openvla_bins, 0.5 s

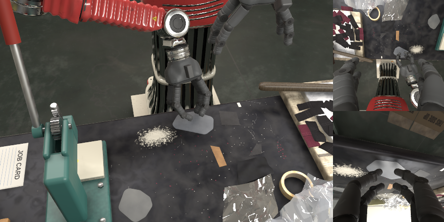R 69 3 859, 24 92 30, 90 -33 27, 25, tips 19 -21 147, 18 21 148, -18 17 147, -18 -17 147. L 171 -147 649, 1 66 75, -98 15 -11, 126, tips 18 74 147, 18 -74 147, -18 -74 147, -18 74 147. Camera 682, -1 -66 -75

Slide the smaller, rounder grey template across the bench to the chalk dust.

187 158 83 128 144 147 41 127 130 127 128 126 127 128 128 128 128 128 128 141 109 93 128 128 128 255 128 128 128 128 128 128 128 128 128 128 128 128
